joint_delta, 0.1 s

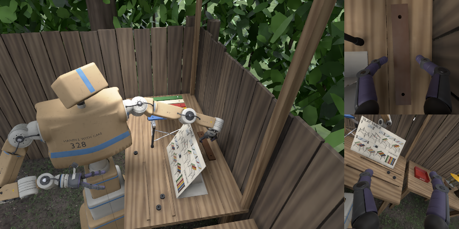R joints 20 38 -38 140 -42 -17 125, 274 2 292, 23 95 -22, 91 -13 39, 126, tips 0 -74 146, 0 74 147. L joints 51 69 -100 18 -71 18 -60, 65 764 53, -39 11 -91, 26 97 0, 64, tips 0 41 146, 0 -40 146. Torso joints 507. Base. Camera 980 22 1151, -72 35 -60, 44 90 1

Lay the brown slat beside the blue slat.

R500500500499500500500500 L492484439493532557534501t500500500i500500500 B500500500
